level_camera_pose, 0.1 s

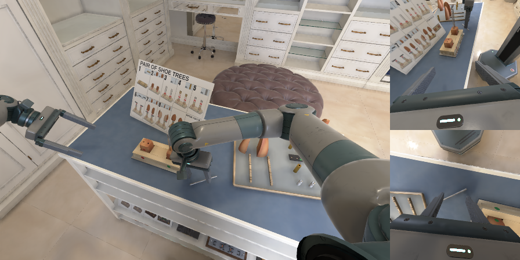R 16 638 363, 19 98 8, -93 16 33, 70. L -425 547 475, 79 62 2, 2 0 -100, 128. Base. Head -19 46. Camera 681, 0 72 69, 100 0 0
R504659341519598508407516533070 L394637369579562502502500400128 B500500500 E500500

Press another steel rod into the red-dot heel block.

R502657340527596510420516558030
